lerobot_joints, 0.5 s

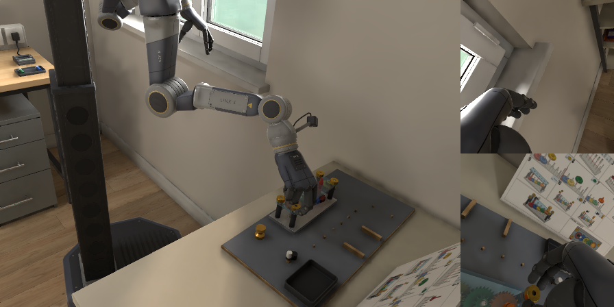R joints 47 9 3 86 -22 -64 37, 324 -566 91, 0 0 -100, 13 -99 0, 21, tips 16 29 124, 24 65 125, 6 64 125, -9 41 58, -22 40 53. L joints -92 -39 77 137 34 -93 20, 315 178 252, -16 6 -98, -92 34 17, 96, tips 15 12 123, 21 -106 124, 4 -106 125, -13 -107 122, -28 -104 102. Torso joints 733. Base. Camera -163 -1142 671, 39 76 -53, 91 -41 8
{"right_j1.pos": 46.8, "right_j2.pos": 9.2, "right_j3.pos": 2.8, "right_j4.pos": 85.5, "right_j5.pos": -21.7, "right_j6.pos": -64.3, "right_j7.pos": 37.3, "right_grip.pos": 22, "right_thumb_x.pos": 16.4, "right_thumb_y.pos": 28.8, "right_thumb_z.pos": 123.9, "right_index_x.pos": 23.6, "right_index_y.pos": 64.7, "right_index_z.pos": 124.8, "right_middle_x.pos": 5.8, "right_middle_y.pos": 64.3, "right_middle_z.pos": 124.7, "right_ring_x.pos": -9.1, "right_ring_y.pos": 40.7, "right_ring_z.pos": 57.9, "right_little_x.pos": -21.9, "right_little_y.pos": 40.2, "right_little_z.pos": 52.5, "left_j1.pos": -91.6, "left_j2.pos": -39.1, "left_j3.pos": 77.0, "left_j4.pos": 136.6, "left_j5.pos": 34.0, "left_j6.pos": -92.5, "left_j7.pos": 19.8, "left_grip.pos": 100, "left_thumb_x.pos": 15.0, "left_thumb_y.pos": 12.1, "left_thumb_z.pos": 123.1, "left_index_x.pos": 21.1, "left_index_y.pos": -105.7, "left_index_z.pos": 124.2, "left_middle_x.pos": 4.0, "left_middle_y.pos": -106.2, "left_middle_z.pos": 125.3, "left_ring_x.pos": -12.5, "left_ring_y.pos": -106.9, "left_ring_z.pos": 121.6, "left_little_x.pos": -28.1, "left_little_y.pos": -104.4, "left_little_z.pos": 102.2, "t1.pos": 733.4, "forward.pos": 0.0, "left.pos": 0.0, "turn_left.pos": 0.0}

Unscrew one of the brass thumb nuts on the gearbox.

{"right_j1.pos": 44.7, "right_j2.pos": 10.4, "right_j3.pos": 2.4, "right_j4.pos": 84.0, "right_j5.pos": -26.9, "right_j6.pos": -68.0, "right_j7.pos": 47.5, "right_grip.pos": 23, "right_thumb_x.pos": 15.1, "right_thumb_y.pos": 29.8, "right_thumb_z.pos": 124.4, "right_index_x.pos": 23.6, "right_index_y.pos": 63.8, "right_index_z.pos": 125.3, "right_middle_x.pos": 5.8, "right_middle_y.pos": 64.2, "right_middle_z.pos": 125.2, "right_ring_x.pos": -10.1, "right_ring_y.pos": 40.6, "right_ring_z.pos": 64.9, "right_little_x.pos": -21.5, "right_little_y.pos": 39.1, "right_little_z.pos": 57.6, "left_j1.pos": -91.6, "left_j2.pos": -39.1, "left_j3.pos": 76.9, "left_j4.pos": 136.7, "left_j5.pos": 34.0, "left_j6.pos": -92.6, "left_j7.pos": 19.8, "left_grip.pos": 100, "left_thumb_x.pos": 15.0, "left_thumb_y.pos": 12.1, "left_thumb_z.pos": 123.1, "left_index_x.pos": 21.1, "left_index_y.pos": -105.7, "left_index_z.pos": 124.2, "left_middle_x.pos": 4.0, "left_middle_y.pos": -106.2, "left_middle_z.pos": 125.3, "left_ring_x.pos": -12.5, "left_ring_y.pos": -106.9, "left_ring_z.pos": 121.6, "left_little_x.pos": -28.1, "left_little_y.pos": -104.4, "left_little_z.pos": 102.2, "t1.pos": 733.4, "forward.pos": 0.0, "left.pos": 0.0, "turn_left.pos": 0.0}
